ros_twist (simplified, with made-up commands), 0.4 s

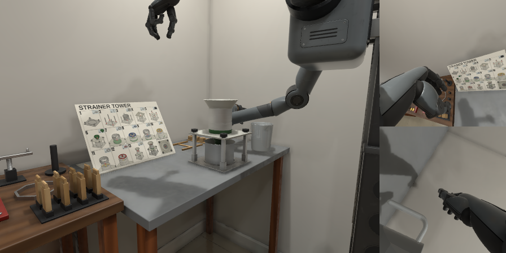R 452 -484 165, -72 -64 -26, 67 -75 0, 0, tips 66 95 79, 27 82 105, 6 88 113, -16 80 106. L 529 192 514, -2 1 -100, -89 -46 1, 26, tips 17 -25 123, 25 -67 125, 6 -68 124, -13 -40 66. Base. Camera -35 775 312, 60 -79 -15, -80 -61 0

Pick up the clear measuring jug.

right_twist: {linear: {x: -0.009, y: 0.001, z: -0.060}, angular: {x: 0.00, y: 0.00, z: 0.00}}
right_gripper: {position: 0.000}
right_thumb: {thumb_x: 0.000, thumb_y: 0.000, thumb_z: 0.000}
right_index: {index_x: 0.000, index_y: 0.000, index_z: 0.000}
right_middle: {middle_x: 0.000, middle_y: -0.003, middle_z: -0.003}
right_ring: {ring_x: 0.000, ring_y: 0.000, ring_z: 0.000}
left_twist: {linear: {x: 0.000, y: 0.000, z: 0.000}, angular: {x: 0.00, y: 0.00, z: 0.00}}
left_gripper: {position: 0.026}
left_thumb: {thumb_x: 0.000, thumb_y: 0.000, thumb_z: 0.000}
left_index: {index_x: 0.000, index_y: 0.000, index_z: 0.000}
left_middle: {middle_x: 0.000, middle_y: 0.000, middle_z: 0.000}
left_ring: {ring_x: 0.000, ring_y: 0.000, ring_z: 0.000}
cmd_vel: {linear: {x: 0.000, y: 0.000}, angular: {z: 0.000}}
